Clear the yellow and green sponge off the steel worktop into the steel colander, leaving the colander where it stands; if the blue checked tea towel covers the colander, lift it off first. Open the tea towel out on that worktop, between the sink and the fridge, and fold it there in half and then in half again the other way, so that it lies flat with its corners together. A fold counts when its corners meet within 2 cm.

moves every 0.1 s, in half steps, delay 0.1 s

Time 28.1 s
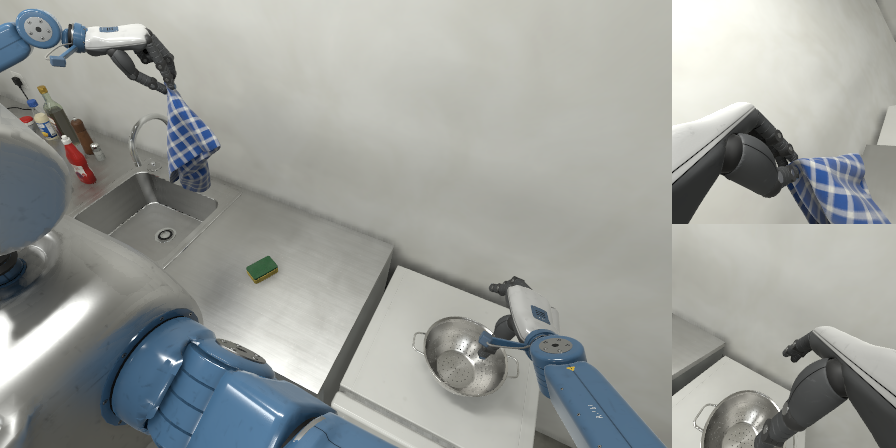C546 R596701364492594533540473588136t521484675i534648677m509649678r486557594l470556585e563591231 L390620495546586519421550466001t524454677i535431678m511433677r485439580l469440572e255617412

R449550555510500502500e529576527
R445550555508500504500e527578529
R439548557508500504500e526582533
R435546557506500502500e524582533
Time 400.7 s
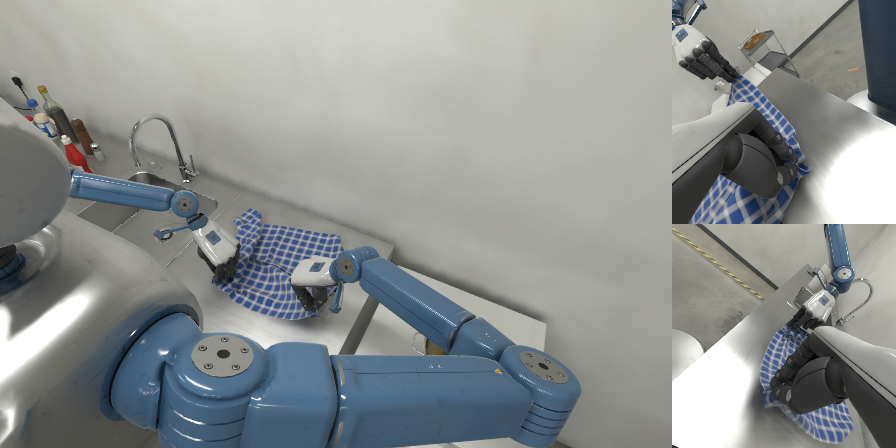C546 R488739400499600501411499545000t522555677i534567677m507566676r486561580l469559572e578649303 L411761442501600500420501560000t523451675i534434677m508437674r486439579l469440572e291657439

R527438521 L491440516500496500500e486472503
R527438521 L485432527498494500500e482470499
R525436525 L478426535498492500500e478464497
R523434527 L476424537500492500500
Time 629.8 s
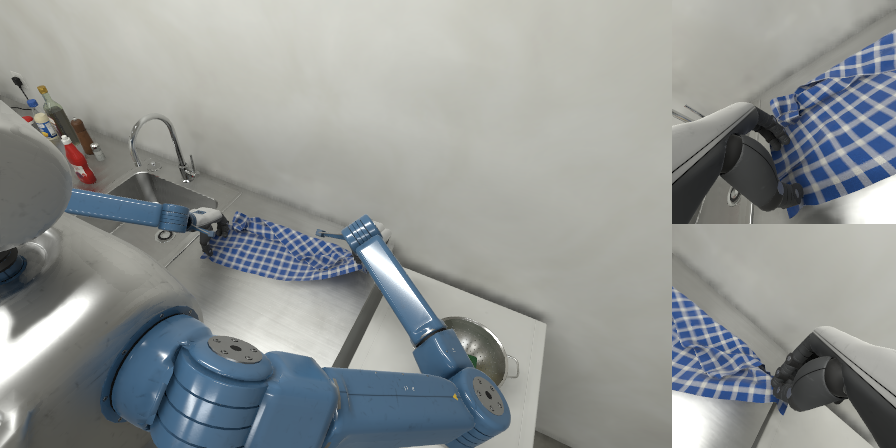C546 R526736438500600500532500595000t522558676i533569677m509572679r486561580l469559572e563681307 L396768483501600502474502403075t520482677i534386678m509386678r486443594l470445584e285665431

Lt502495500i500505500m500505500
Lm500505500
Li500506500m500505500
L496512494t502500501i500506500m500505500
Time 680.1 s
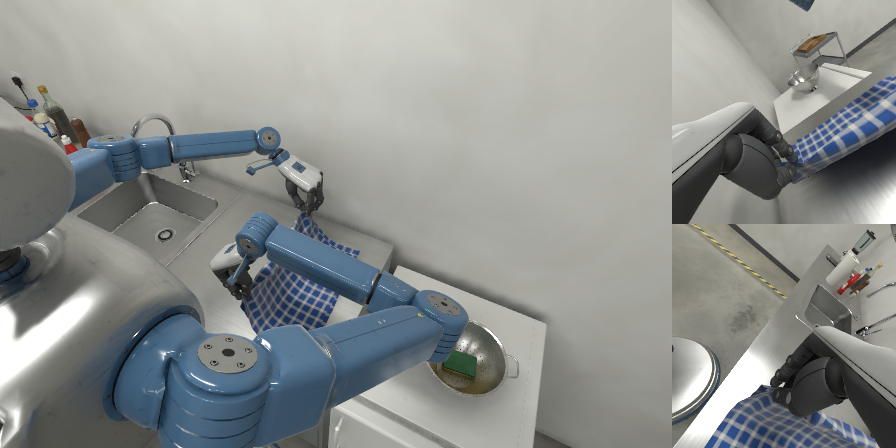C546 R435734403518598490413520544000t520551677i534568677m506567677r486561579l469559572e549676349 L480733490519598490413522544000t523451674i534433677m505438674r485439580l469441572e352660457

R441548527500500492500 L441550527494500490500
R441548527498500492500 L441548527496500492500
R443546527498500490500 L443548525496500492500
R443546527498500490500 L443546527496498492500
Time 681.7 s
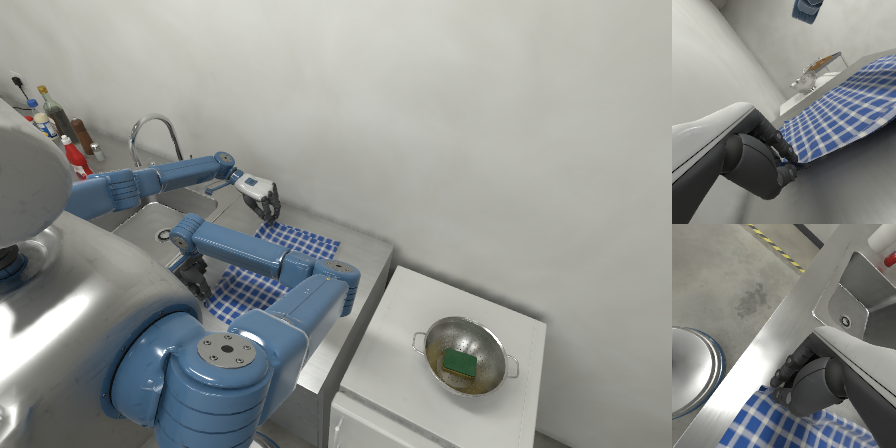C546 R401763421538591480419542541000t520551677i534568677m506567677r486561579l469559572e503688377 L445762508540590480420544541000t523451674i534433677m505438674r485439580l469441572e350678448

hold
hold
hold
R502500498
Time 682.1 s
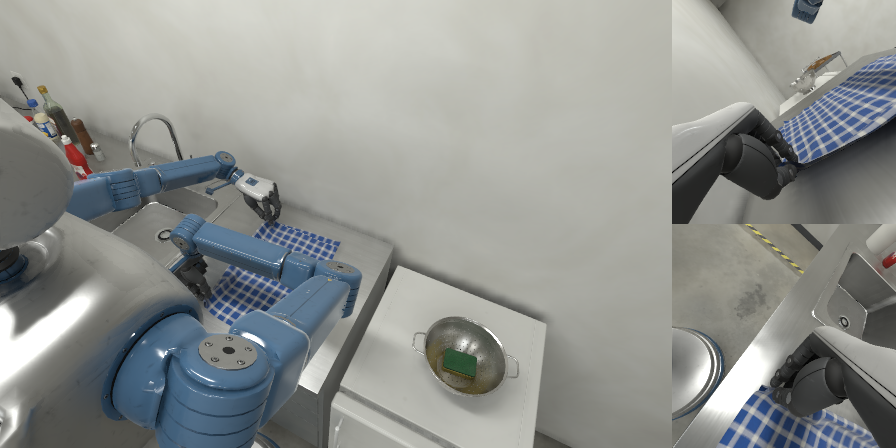C546 R401763421537591481419542542000t520551677i534568677m506567677r486561579l469559572e503688376 L445762508539590480420544541000t523451674i534433677m505438674r485439580l469441572e351678448

R504500496 L502496494
hold
hold
hold
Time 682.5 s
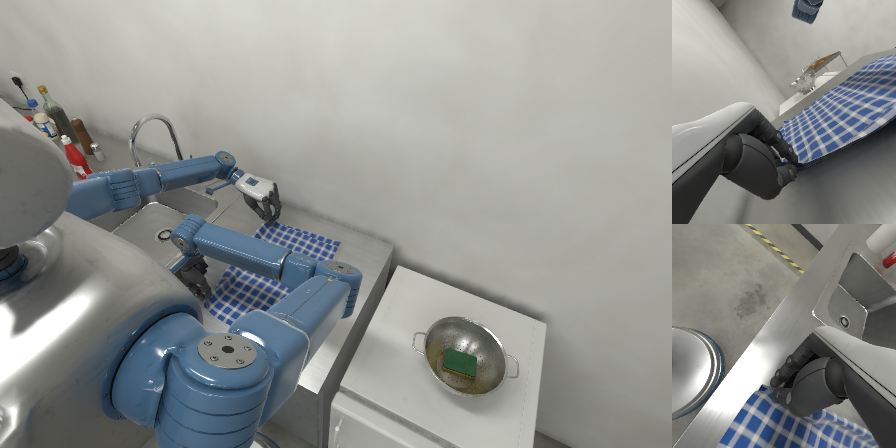C546 R401763420537591481419541542000t520551677i534568677m506567677r486561579l469559572e504688376 L446762508539590480420543541000t523451674i534433677m505438674r485439580l469441572e350678448

hold
Rt505533487i495487494m501488493l500500501 Lt502478492i495511495m502506496
Rt503519493i498498498m502499497r500500504l501499502 Lt500488497i498499500m503496500r500501502l501502503
Rt502500498i500513501m502516500r500498506l501497507 Lt499500501i500484501m504480503r500503509l501503508
Rt501490500i501520501m502517500r500497511l501497510 L502496494t499508503i500484500m503474504r500502508
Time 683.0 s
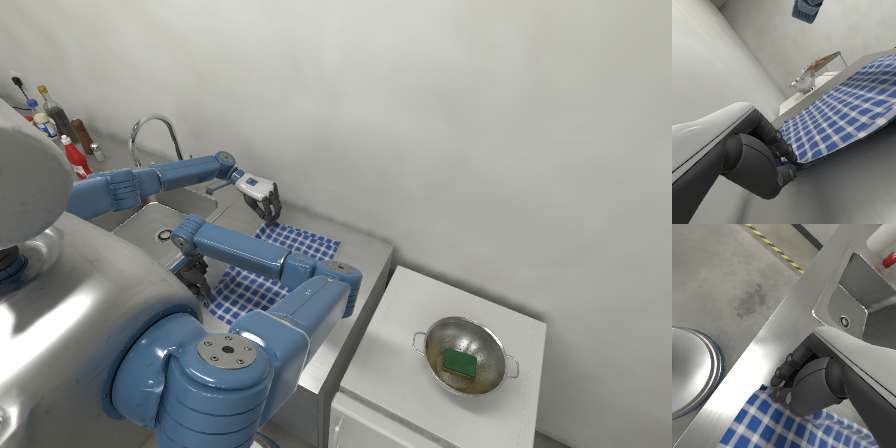C546 R401763420537591481419542542000t521553676i534571678m507570677r486560581l469559574e504688376 L446762508539590480420544541000t523450674i533430678m506435674r485440581l469442574e350678448

Rt500486501i500520500m501521501r500498506 Lt498511503i500479500m502477503r500501505
Rm501513502l501499506 Li500486500m501487501r500500503l501500502
Rt500496501i499504500m500506501r500500503l501500502 Lt500502500i500493500m500496500r500500503l501500502
Rl501500502 Li500499500r500500503l500500502
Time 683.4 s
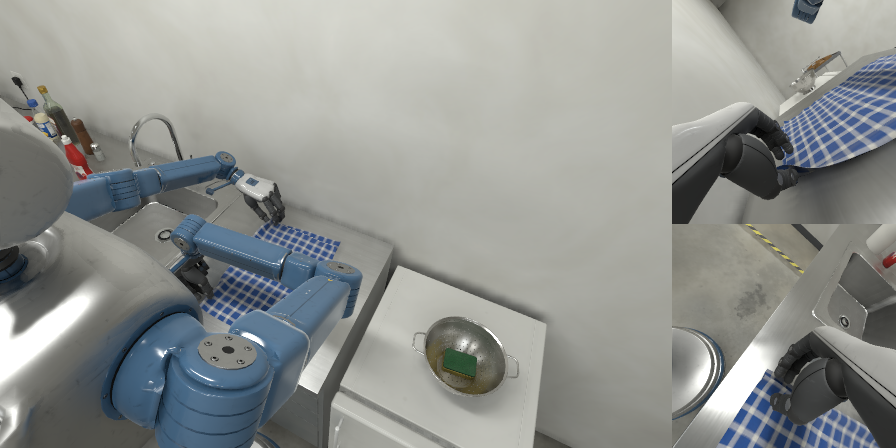C546 R401763420537591481419542542030t521541676i534592678m509592678r486558589l469556584e504688376 L446762508539590480420544541029t521459677i533409678m509409678r486442589l469444581e350678448

R498492498m500499500r500500503e498490508 L498490496r500500503l500500503
R492476500t500501500r500499502 L492476500
R486460503 L484460503r500501502l501500502
R484452505r500500501 L480448503
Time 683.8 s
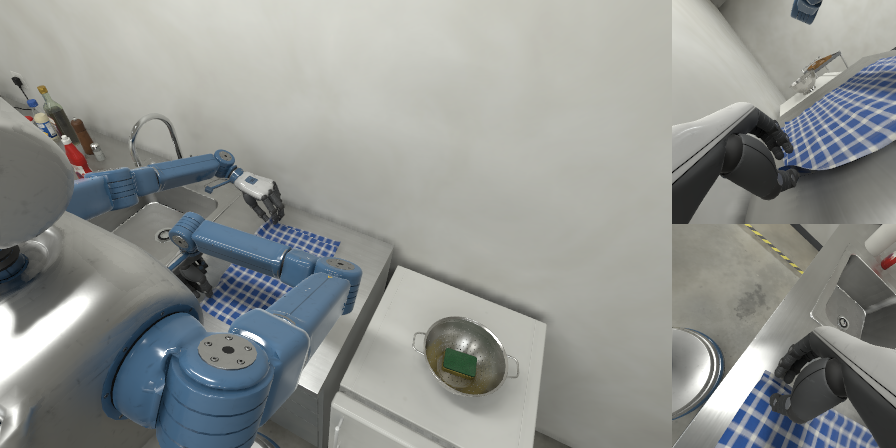C546 R400759421537591481419541542029t521542677i533591678m509591678r486557593l470556585e503686378 L444758509539590481420543541028t522458677i533409678m509409678r486442593l469444584e346676449

R490450504500502502500t500498500i500502500m500502500 L482448499500498502500t500504500i500497500m500497500r500501501e473476511
R506454500504508504500t500494500i500506500m500506500 L486454495500492504500t500506500i500494500m500494500
R526460493508516508500 L489462486500486508500
R549466486510524510500 L493468480501476514500
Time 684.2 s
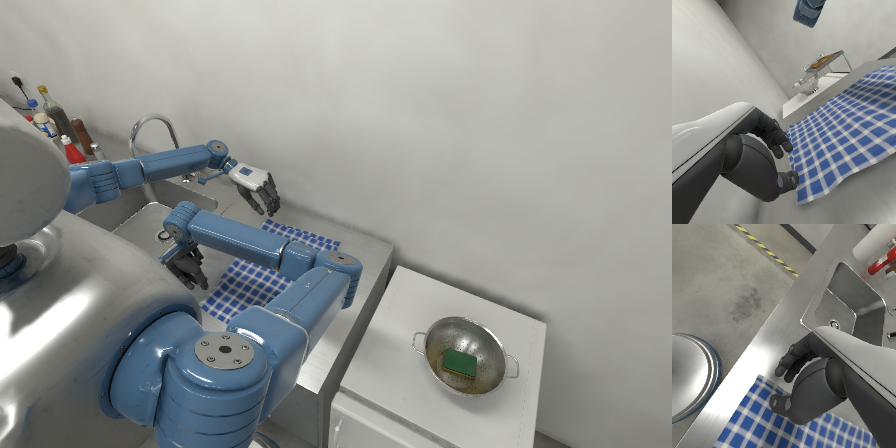C546 R399751422534592482420539546036t521538677i533595678m509595678r486557594l470556585e504683379 L441750509537591482417541538037t521462677i533405678m509405677r486443594l470444585e337672450

R563470479513530513500 L497470476501470516500t500501500
R567474479515532513500 L497472470501468518500
R569476479515532513500 L497472470503466518500e436456501
R567476479515532513500 L495472470503466518500
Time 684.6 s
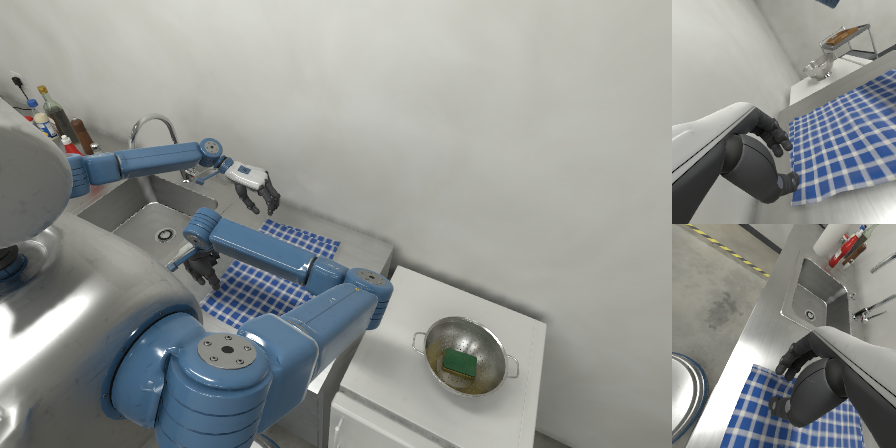C546 R411745419521597486429525566040t521536677i533597678m509597678r486557594l470556585e520686368 L439745504527596490406528519040t521464676i533403678m509403678r486443594l470444585e320667449

R567476479513532513500 L495474470503468518500
R567478479513532511500 L496478468503468518500
R567482481513532511500e558508423 L499478470503468516500
R561484481513530511500 L499480470501472516500
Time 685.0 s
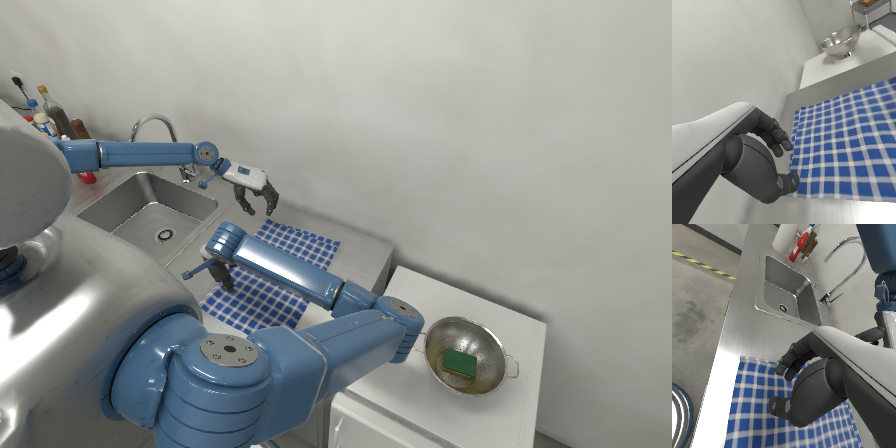C546 R424740416508599492445511583040t521536677i533597678m509597678r486557594l470556585e535690351 L437741499515599497401515495040t521464677i533403678m509403678r486443594l470444585e309654450

R559486483512528509500 L499482472501474516500
R565490483510528508500 L499486470501472516500e502476508
R573492483506532504500 L499486470503470516500e502498502
R579492484502534500500 L498488468503468512500
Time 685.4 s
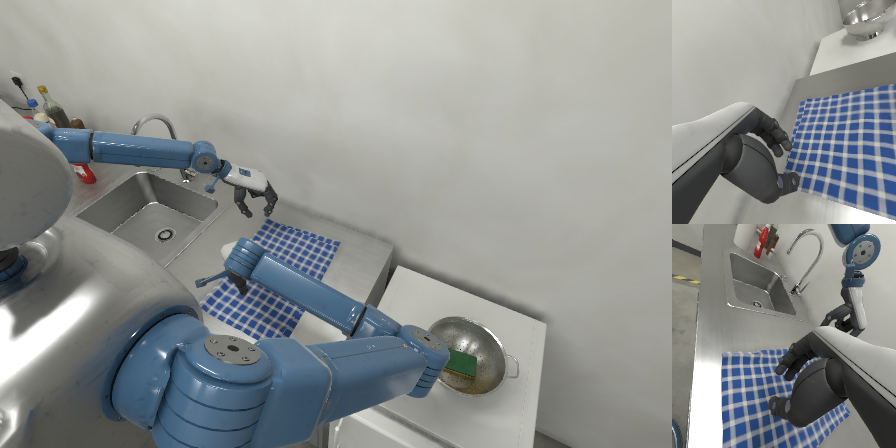C546 R439737413499600500467499594040t521536677i533597678m509597678r486557594l470556585e547692331 L436738493503600500404502471040t521464677i533403678m509403678r486443594l470444585e306644452

R585494486500536500500 L496488468502464504500
R590498488500538498500e529490447 L494490468500462500500
R592502488500540498500e528488449 L496494468500462500500
R592502490502540498500e524490451 L500494468502462500500
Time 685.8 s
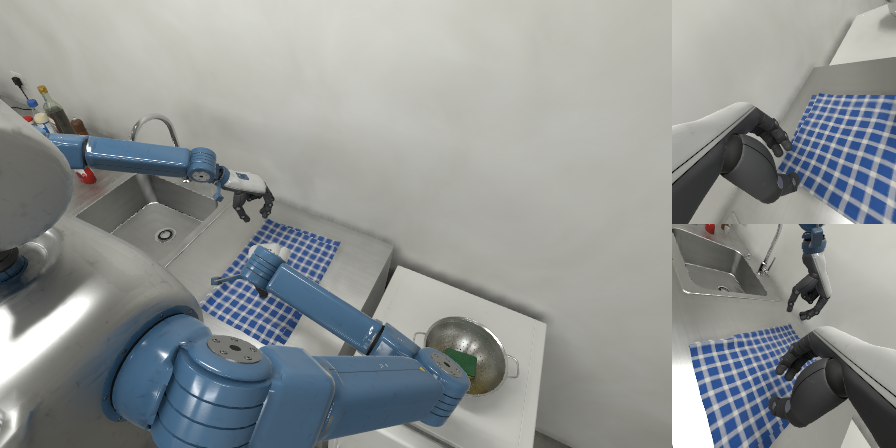C546 R457736411499600501494499600040t521536677i533597678m509597678r486557594l470556585e553690318 L435736486501600500416501446040t521464677i533403678m509403678r486443594l470444585e303647449

R594502490502538498500 L500496466502462500500
R594502490500538498500 L498496466502462500500
R592504488500538498500 L498498464500462500500
R590502488500538498500 L498500464500462502500
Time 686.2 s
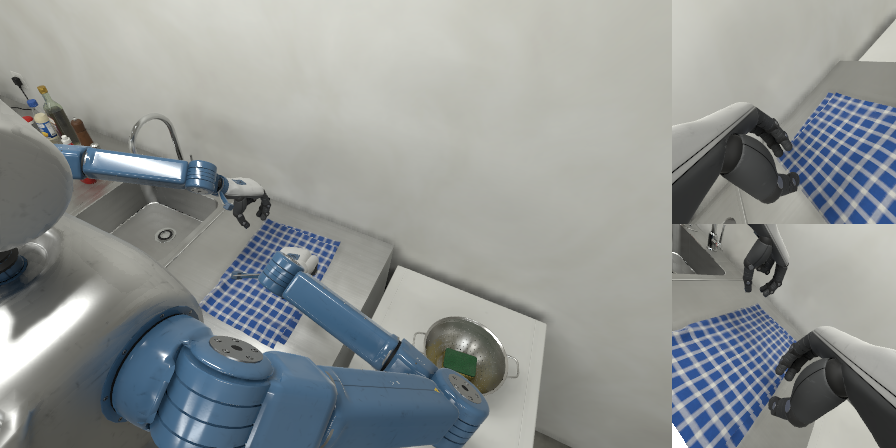C546 R474736410499600502519498598040t521536677i533597678m509597678r486557594l470556585e557689310 L435735481502600502432503427040t521464677i533403678m509403678r486443594l470444585e302652448

R586502490500536498500e515486469 L498500466500464502500
R574502492500530498500e513486479 L499502472500472502500
R552502494500522496500e507494488 L499502478500480502500
R530500495500514496500 L499500486500488502500
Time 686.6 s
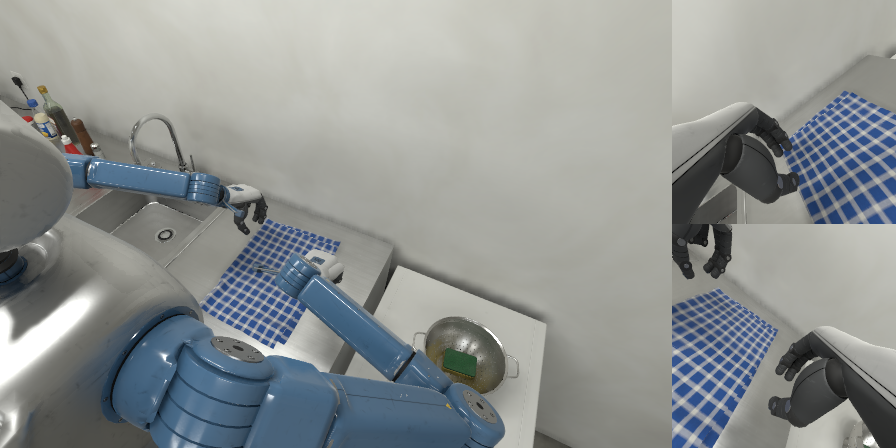C546 R491737408500600502541498591040t521536677i533597678m509597678r486557594l470556585e560686302 L435735475503600503451504413040t521464677i533403678m509403678r486443594l470444585e305658447

hold
R502500498
hold
hold
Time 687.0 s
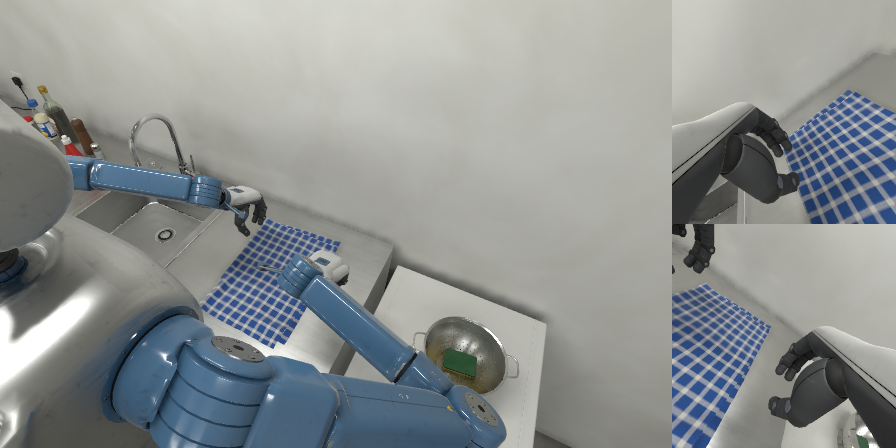C546 R494737408501600502545497589040t521536677i533597678m509597678r486557594l470556585e560686300 L435735474502600503455503411040t521464677i533403678m509403678r486443594l470444585e307659447

hold
L500498498
L500500498
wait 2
R498498496 L502498498
R492506492500502500500 L518504497
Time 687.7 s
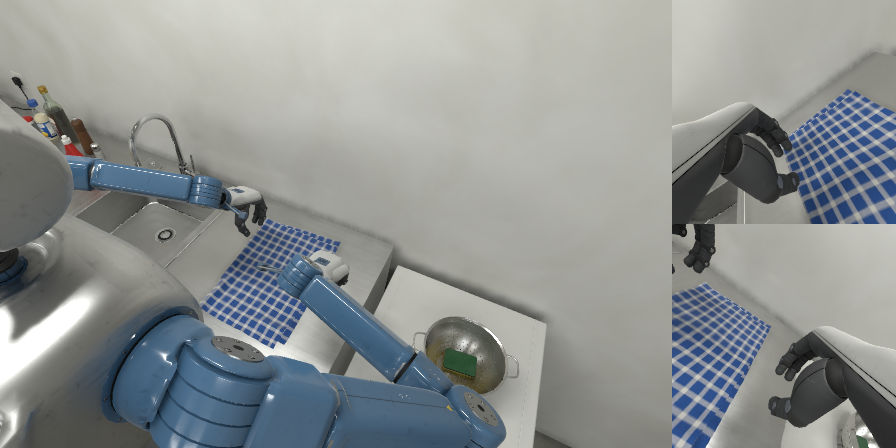C546 R494737408501600502545497589040t521536677i533597678m509597678r486557594l470556585e560686301 L435736474502600503454503411040t521464677i533403678m509403678r486443594l470444585e307660447

R485516487500504500500 L536512496500502500500
R479526483500506500500 L560522493500506500500e563520515
R475532477500508500500 L578528494500508500500e577524516
R473536473500508500500 L590530494502508500500e589530514
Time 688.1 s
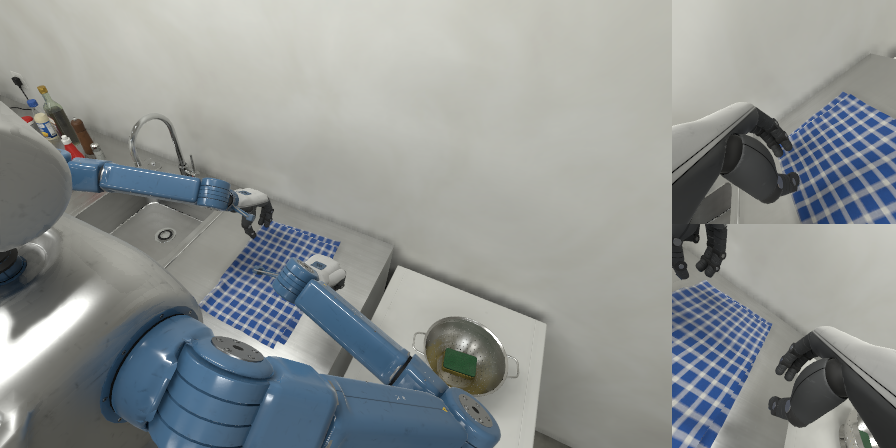C546 R491740406501600502547497588040t521536677i533597678m509597678r486557594l470556585e558689300 L442739474502600502453503412040t521464677i533403678m509403678r486443594l470444585e314662449

R469538473500508500500 L592532492502508500500e591530510
R469538473500508500500 L594532492502508498500e590530506
R467538474500508500500 L594532494502508498500e590528502
R467538474500508500500 L592532494502508498500e590528498
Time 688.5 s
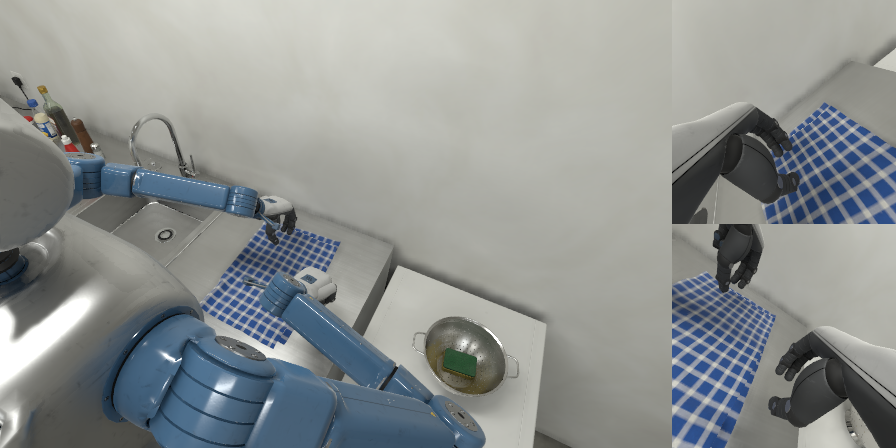C546 R485748401501600502553497585040t521536677i533597678m509597678r486557594l470556585e553696299 L462746473501600502447502415040t521464677i533403678m509403678r486443594l470444585e333668451

R467538474500508500500 L592532494502508498500e590524496
R469536475500508500500 L588532494502508498500e586522492
R471532477500506500500 L580528494502508498500e580520490
R479526481500504500500 L562520495e562516489
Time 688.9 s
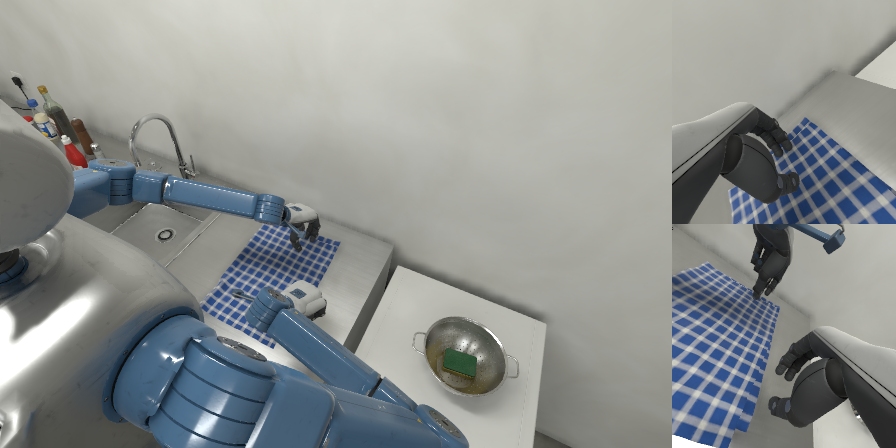C546 R478757396501600503558497582040t521536677i533597678m509597678r486557594l470556585e547702297 L481754472501600501442502418040t521464677i533403678m509403678r486443594l470444585e352673451

R483518487500504500500 L542512496502504496500e542512490
R490506494 L518504497e520506495
L502500500502500498500
hold
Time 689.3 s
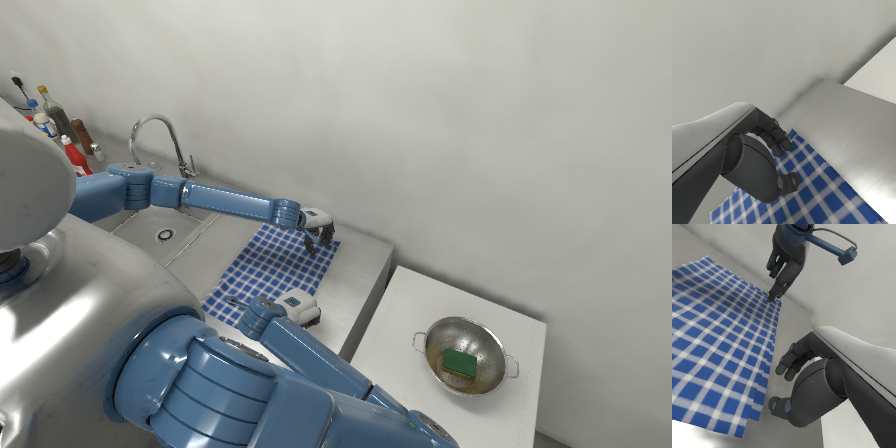C546 R475761393502600503560497580040t521536677i533597678m509597678r486557594l470556585e544705296 L492758472501600502440502420040t521464677i533403678m509403678r486443594l470444585e361675449

hold
hold
hold
hold
L496496500
